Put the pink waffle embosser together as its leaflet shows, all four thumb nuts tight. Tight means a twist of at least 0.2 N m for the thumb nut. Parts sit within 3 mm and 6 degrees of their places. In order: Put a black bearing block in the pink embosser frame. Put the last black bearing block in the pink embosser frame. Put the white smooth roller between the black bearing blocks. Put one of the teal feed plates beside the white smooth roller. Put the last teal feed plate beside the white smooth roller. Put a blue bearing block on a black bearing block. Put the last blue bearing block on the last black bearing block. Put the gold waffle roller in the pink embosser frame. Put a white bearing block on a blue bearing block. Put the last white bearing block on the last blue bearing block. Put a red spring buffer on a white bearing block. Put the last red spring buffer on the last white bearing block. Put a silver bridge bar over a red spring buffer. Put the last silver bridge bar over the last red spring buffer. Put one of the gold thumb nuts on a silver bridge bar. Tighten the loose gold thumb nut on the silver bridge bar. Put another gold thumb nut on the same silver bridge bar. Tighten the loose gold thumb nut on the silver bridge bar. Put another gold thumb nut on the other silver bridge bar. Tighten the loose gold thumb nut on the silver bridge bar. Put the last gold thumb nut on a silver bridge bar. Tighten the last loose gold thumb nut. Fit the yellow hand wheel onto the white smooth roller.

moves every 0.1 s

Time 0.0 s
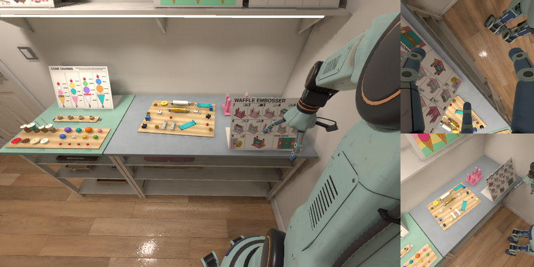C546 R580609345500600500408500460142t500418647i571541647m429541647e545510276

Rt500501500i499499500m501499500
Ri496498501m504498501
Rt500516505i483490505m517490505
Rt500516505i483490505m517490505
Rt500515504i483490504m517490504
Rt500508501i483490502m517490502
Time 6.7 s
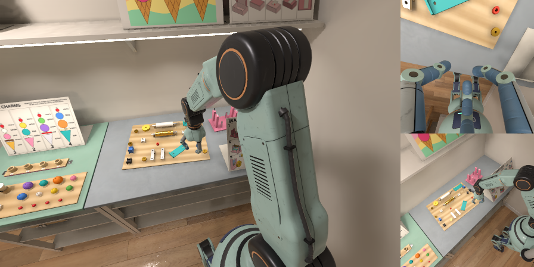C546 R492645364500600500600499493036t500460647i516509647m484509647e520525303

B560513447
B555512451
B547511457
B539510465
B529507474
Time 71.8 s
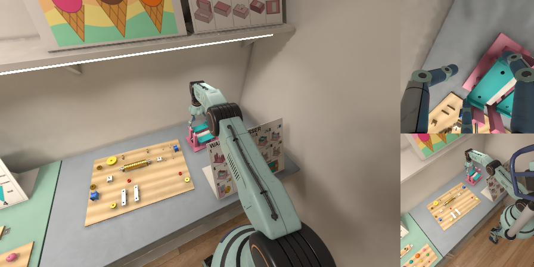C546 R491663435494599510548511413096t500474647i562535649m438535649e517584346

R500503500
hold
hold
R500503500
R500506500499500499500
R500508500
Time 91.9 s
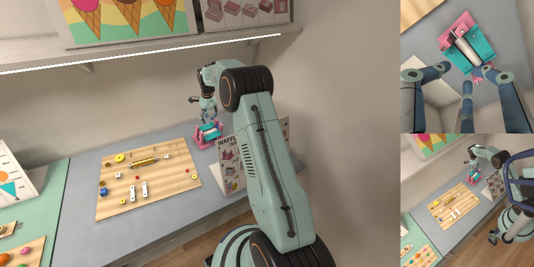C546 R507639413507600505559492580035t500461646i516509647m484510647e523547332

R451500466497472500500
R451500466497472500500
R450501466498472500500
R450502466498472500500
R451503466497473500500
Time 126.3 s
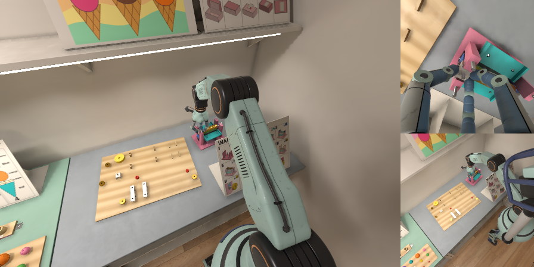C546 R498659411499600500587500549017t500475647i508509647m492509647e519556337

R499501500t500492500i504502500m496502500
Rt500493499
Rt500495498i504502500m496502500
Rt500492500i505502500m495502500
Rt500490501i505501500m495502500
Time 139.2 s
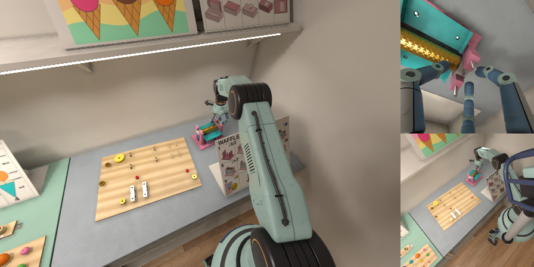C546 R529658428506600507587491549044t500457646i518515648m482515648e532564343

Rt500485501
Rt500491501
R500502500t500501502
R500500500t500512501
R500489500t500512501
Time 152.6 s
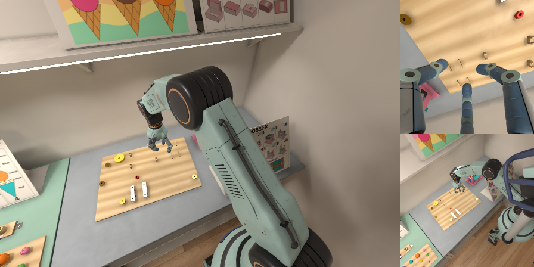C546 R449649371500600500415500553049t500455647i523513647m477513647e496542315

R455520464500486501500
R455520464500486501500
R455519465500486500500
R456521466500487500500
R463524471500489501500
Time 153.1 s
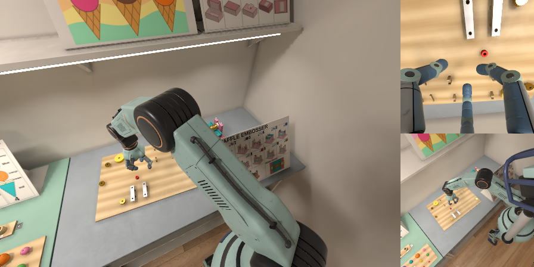C546 R423662350501600500404500527049t500455647i523513647m477513647e481550308

R472526478500491501500
R485523488500495500500
R494519495
R499510499500500501500
R500503500
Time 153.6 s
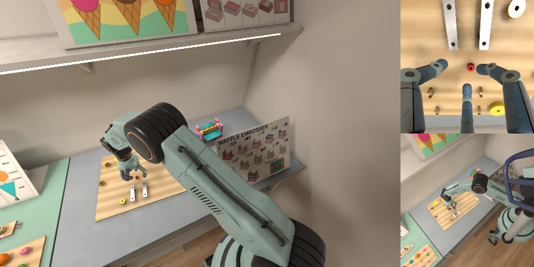C546 R417671345500600500402500521049t500455647i523513647m477513647e474558307

hold
hold
R501508501
R502516501
R502520501499499500500
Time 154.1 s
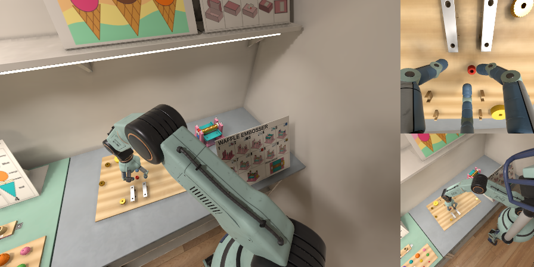C546 R417676346500600500402500521049t500455647i523513647m477513647e474560307

R501519500
R500515500500500500500
R500510500
R500505500
hold
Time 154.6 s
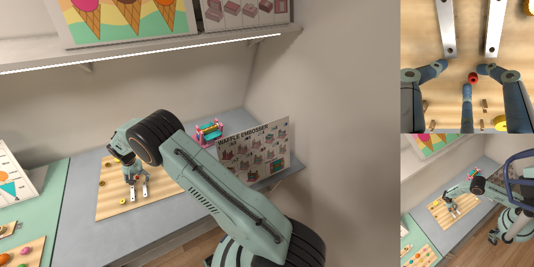C546 R417682346500600500402500521049t500455647i523513647m477513647e472564309

hold
R500500500i496498501m504498501
hold
Ri496498501m504498501
Ri496498501m504498501
Ri496498501m504498501
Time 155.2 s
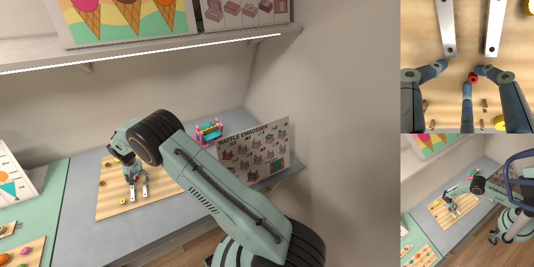C546 R417681346500600500402500521043t500455647i519511648m481511648e472564309

Ri496498501m504498501
Ri496498501m504498501
Ri496498500m504498500
Ri496498500m504497500
Ri495497500m505497500
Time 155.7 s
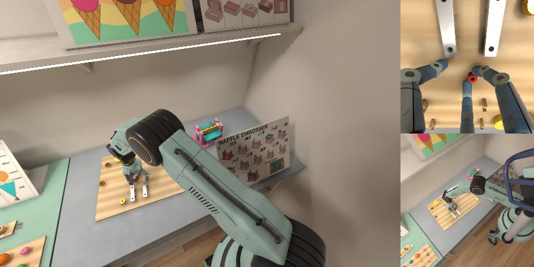C546 R417681346500600500402500521038t500455647i515509650m484509650e472564309

hold
Ri495498499
R501502500m504499499
R501496500
R501487500
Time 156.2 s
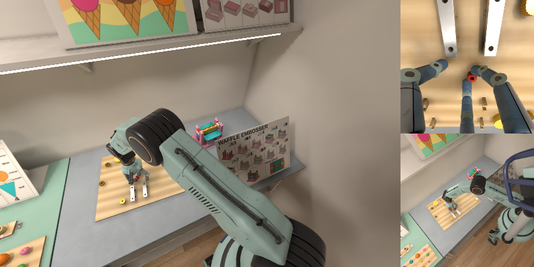C546 R417680346500600500402500521037t500455647i515507650m485508651e473563308

R500476500i496500499
R500471500m504498499
R500475500
R500484500m505498499
R500493500
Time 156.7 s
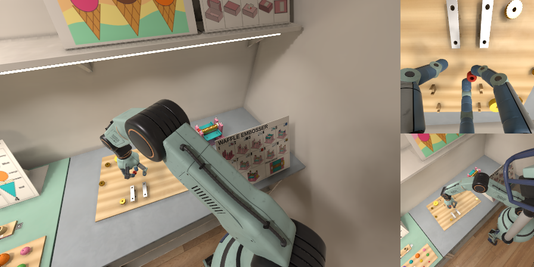C546 R417668346500600500402500521036t500455647i515508651m485507651e475556307

R500497500
hold
hold
R511495508500502500500
R523488517500505500500
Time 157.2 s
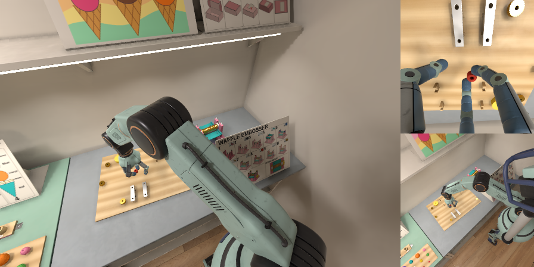C546 R421666348500600500403500523036t500455647i515508651m485507651e477555307

R535482526500508500500
R542479531500510499500
R545477533500510499500
R546476533500510499500
R545477533500510499500
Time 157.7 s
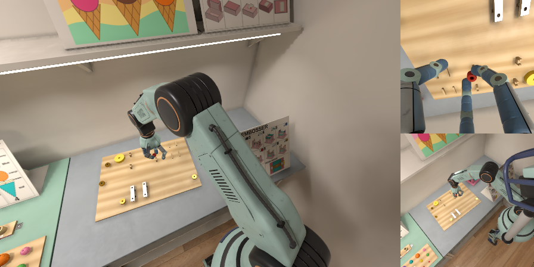C546 R444654365500600500408500540036t500455647i515508651m485507651e491544312

R546477534500511499500
R546477534500511499500
R546478534500510499500
R547482534500510499500
R548484535500511499500
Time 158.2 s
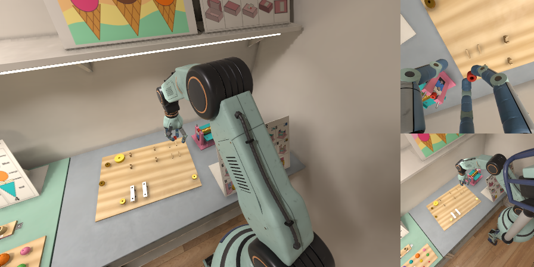C546 R469643383501600499418501558036t500455647i515508651m485507651e506539318

R548488535501511499500
R548491535501511499500
R549495536500511499500
R550497536500511499500
R549499535501511499500
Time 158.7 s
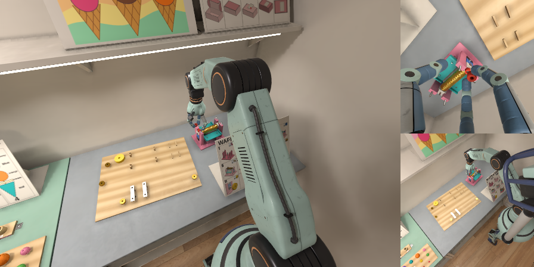C546 R496639402501600499432502573036t500455647i515508651m485507651e518542326

R549500535501511499500
R550501536500511500500
R550501536501511500500
R546506533501510499500
R540512529501509499500
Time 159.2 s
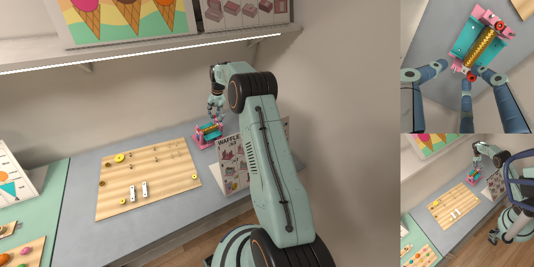C546 R522640421502600499448502585036t500455647i515508651m485507651e530553337

R527521520501506499500
R513527510501503500500
R504525503
R501518500
R500510500500500499500
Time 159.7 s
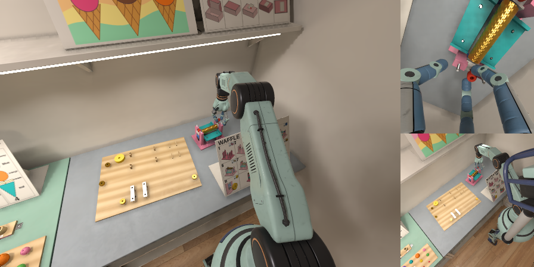C546 R528652425502600500452501588036t500455647i515508651m485507651e534563343

hold
hold
hold
R500504500500500501500
R500508500499500501500
R500509500
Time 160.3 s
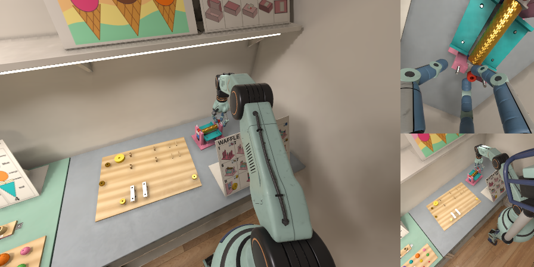C546 R528653425502600499452502588036t500455647i515508651m485507651e533565344

R500507501
R500504500
hold
hold
hold
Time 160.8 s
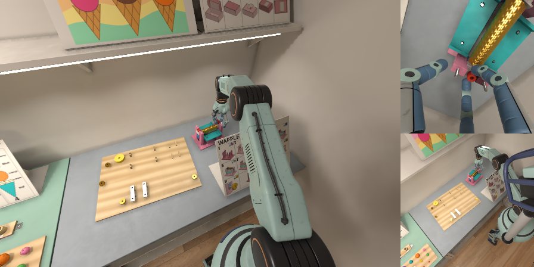C546 R528656425501600498452502588036t500455647i515508651m485507651e533566344

R500503500
R500506500
R500505500
hold
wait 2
Ri504503500m496503500
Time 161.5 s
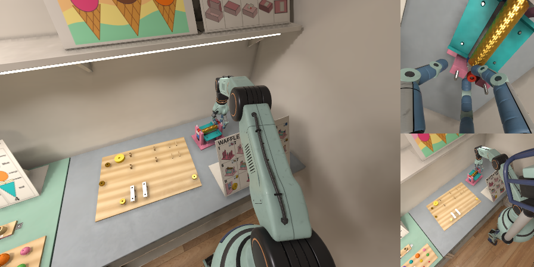C546 R528657425501600499452502588036t500455647i515508651m485507651e533567345

hold
hold
Ri504502500m495503500
Ri504502500m497501500
R500501500499500500500i505502500
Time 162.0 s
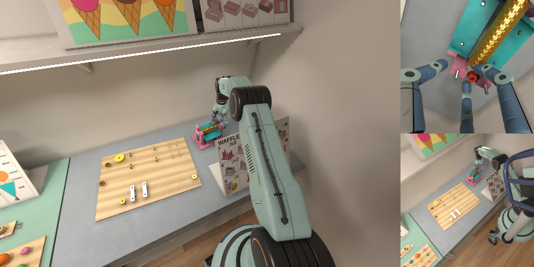C546 R528658425501600498452502588045t500455647i520511650m479510651e533567345

Ri505502500m500499500
Ri504501501m501500500
R500500500i503501501
Ri499499501
Ri496498501
hold
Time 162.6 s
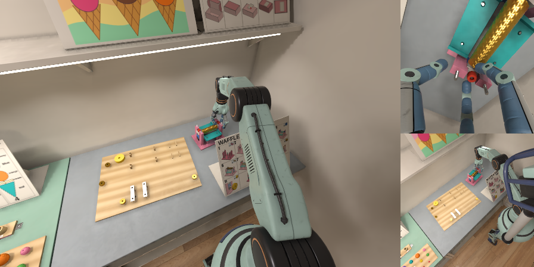C546 R528657425501600498452503588045t500455647i522511651m480510651e533567345

R500499500i494499500
R501492500
R501482500i498501499m499500500
R500476500i504502499m496503499
R500476500
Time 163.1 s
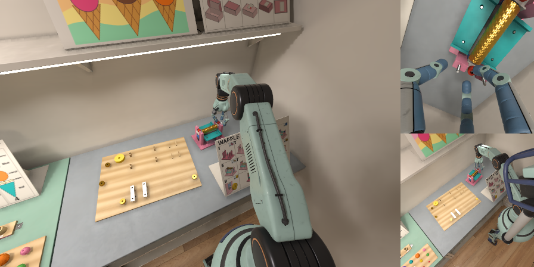C546 R528651425501600498452503588043t500455647i517511650m479511651e534564344

R500481500m496503499
R500488501i504502499m496503499
R500495500i504502499m498502499
R500498500i504502499m499501499
Ri503502499m501500499
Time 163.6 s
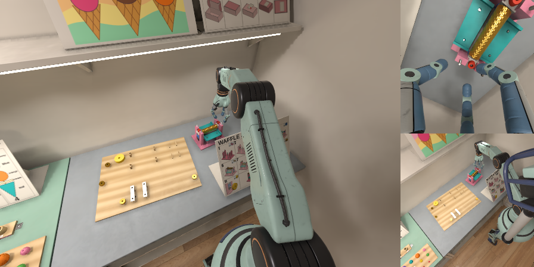C546 R528645425501600498452503587051t500455647i523513649m475514649e534562343

Ri501501499m501500499
Ri500500499m501500499
Rt500495501i506504501m494504501
Rt500483503i522512504m478512504
Rt500472501i537521501m463521501
Rt500470498i539522497m461523497
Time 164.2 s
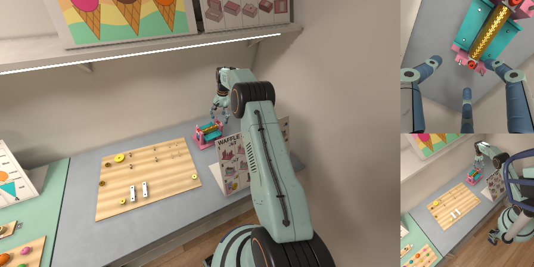C546 R528645425501600498452503587090t500439650i543525652m457524652e534562343

Ri528516495m472517495
Rt500490498
Rt500496499m494503498
hold
Ri501501499
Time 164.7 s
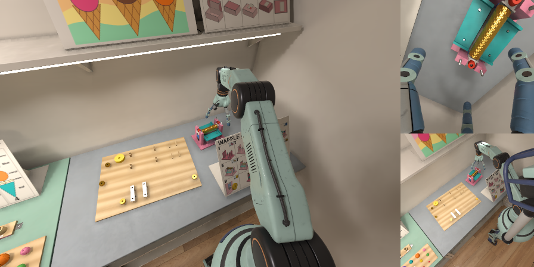C546 R528645425501600498452503587142t500418646i570540647m430541647e534562343

R499499499t500506500i496498499m505497499
R493490494500498501500t500514501i490495500m510494500
R484481486500494501500t500513500i490494499
R472485474500489500500t500510500i490494500m509495500
R462493463500485500500t500505500i491494500m509495500
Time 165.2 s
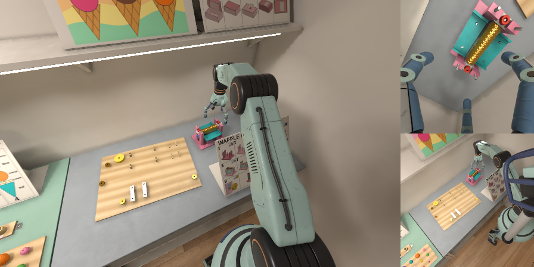C546 R521640419501600498444502583121t500432647i559534647m440535647e530553338

R457498458500483500500t500504500i490494500m509495500
R456499458500482500500t500504500i490494500m509495500
R456500458500482501500t500506500i490495500m509495500
R456500458499483501500t500508500i490494500m509495500
R456502458499483501500t500508499i490494499m510494499
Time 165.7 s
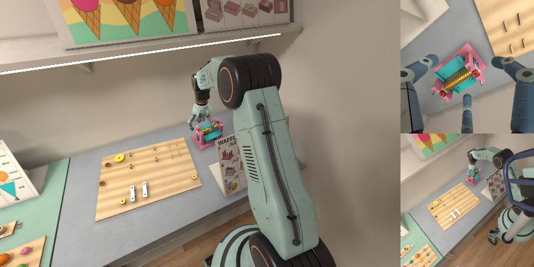C546 R497639396501600499420501560094t500440647i545526647m453527647e520538323

R457504459499483501500t500508499i490494495m510494498
R457507459499483500500t500508500i489494491m510494494
R457509459500483500500t500509500i488493487m510494490
R458512460500483501500t500511497i491495490m511494488
R458514460499483501500t500512493i497498494m504498494
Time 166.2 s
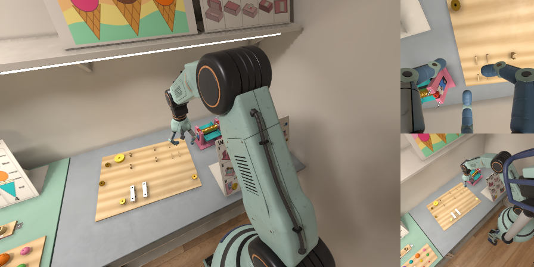C546 R474644374501600500405501531059t500454646i528516634m470517637e510532313

R459517461499484501500t500512489i498499498m503498495
R459519460500484501500t500512490m499500500
R460519461500484501500t500510497i493496497m506496496
R459520460500483501500t500498503i499500500m502499499
R459520461500483500500t500498500i501501501
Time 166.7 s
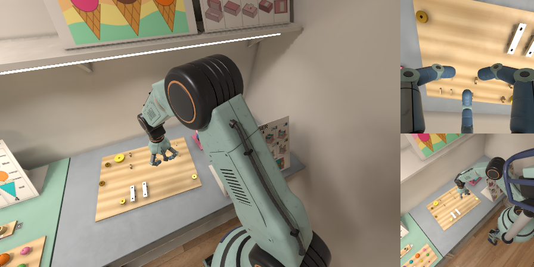C546 R454653355500600500400500504042t500470636i524513631m474515633e497535306

R459520461500484500500t500500496
R460519461500484501500t500504496i497498498m504498498
R462520462499485501500t500508496i489494494m511494494
R468523469499487501500t500499500i500499500m501500500
R475526477500490501500t500499499i504502502m496502502
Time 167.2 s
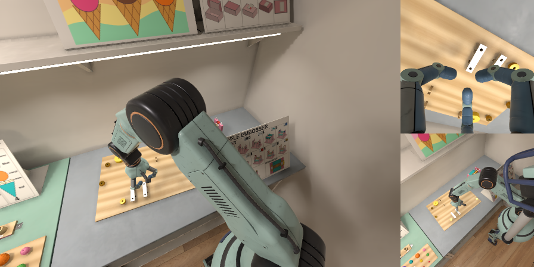C546 R430665333501600500404501472031t500473633i519511629m481511629e482542300

R486524487500495501500t500497500
R495518495500498501500
R500509499
R501503500
hold
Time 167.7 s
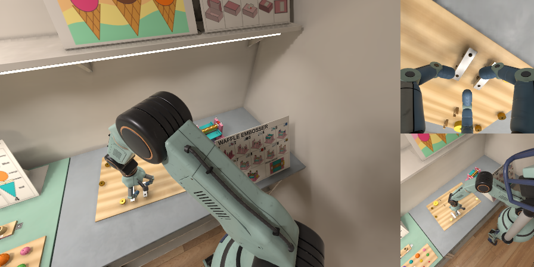C546 R427673329500600500406500467043t500470633i525514632m474515632e477547300

hold
R501508501
R502516501499501500500
R501520500
R500520500
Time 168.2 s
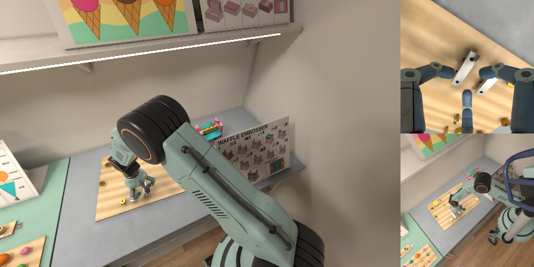C546 R427679329500600499405500468043t500470633i525514632m474515632e476551302

R500516500
R501511499
R500505500
R500502500
hold
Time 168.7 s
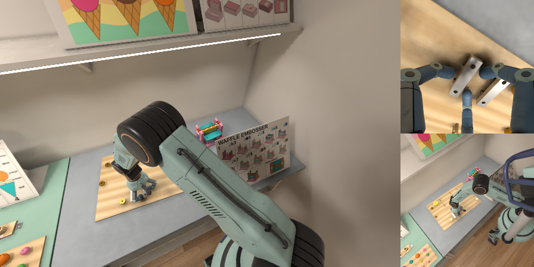C546 R427684329500600499405500468043t500470633i526514632m474515632e474554303

hold
Rt500503500i496498500m504498500
hold
Rt500503500m504498500
Rt500505500i496498500m504498500
Ri496498500m504498500
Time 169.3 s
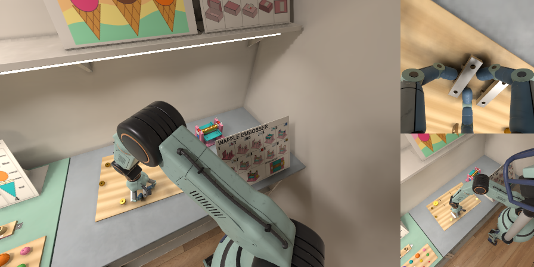C546 R427684329500600499405500468033t500475633i521512632m479512632e474554303

Rt500504500i496498500m504498500
Rt500503500i496498500m504498500
Rt500503500i500500501m504497500
Rt500504500i501500500m504497500
Rt500499500m504497500
Rm505496500
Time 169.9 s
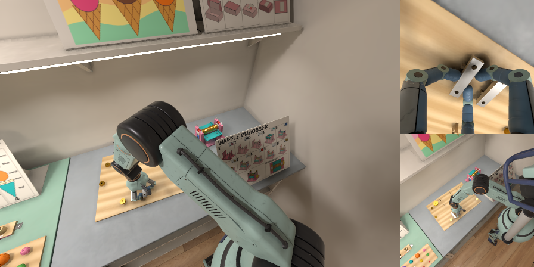C546 R427684329500600499405500468025t500479633i519511633m484511633e474554303

hold
Rt500502499i498499499m502497498
Rt500505498i495497498m504496496
Rt500507497i492495496m506494494
R500496500
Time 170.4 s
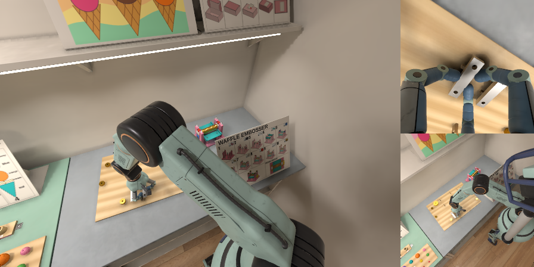C546 R427684329500600499405500468021t500479632i516511632m488509632e474554303

R500489500t500506497
R500480500
R500472500i499496499
R500473500t500507496m503495498
R500480500
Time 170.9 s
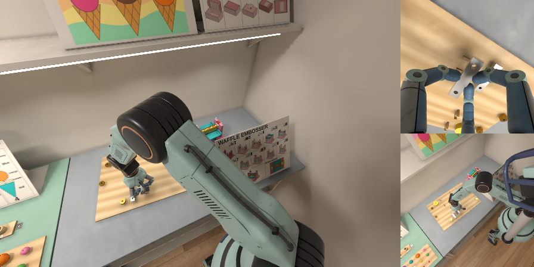C546 R427674329500600500405499468017t500480632i513509631m490509631e478547300

R500488500
R499495501
Rt500506496i499496498m501494498
R500500500
hold
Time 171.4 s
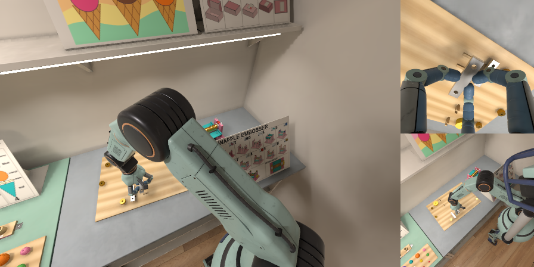C546 R427670329500600499405500468017t500480632i513509630m490508631e479546300

R505497505
R512492515500499499500
R521486526500498499500
R529481535501498499500
R533478540501498499500
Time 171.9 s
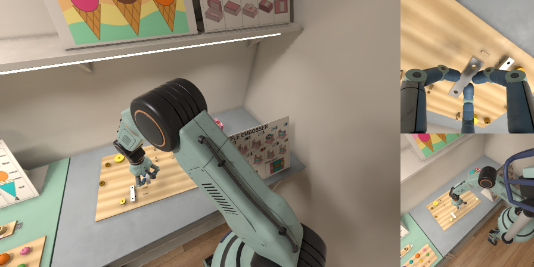C546 R436665339501600500406501466017t500479632i513509630m490508631e485542303

R535478541500497499500
R535478543500497499500
R535478542500497499500t500507496i500496499m500494499
R534478542501498498500
R534477542501498498500
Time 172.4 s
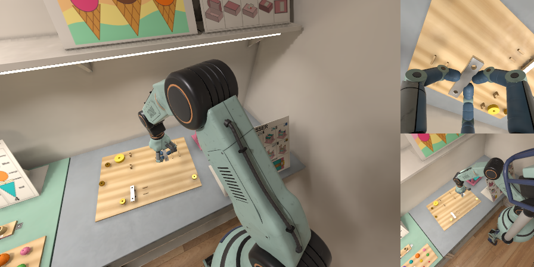C546 R455653362502600500408502461017t500479632i514509630m490508631e498537311

R535478542500497499500
R535480542500497499500
R535482543501497498500
R536484543501497498500
R537487544
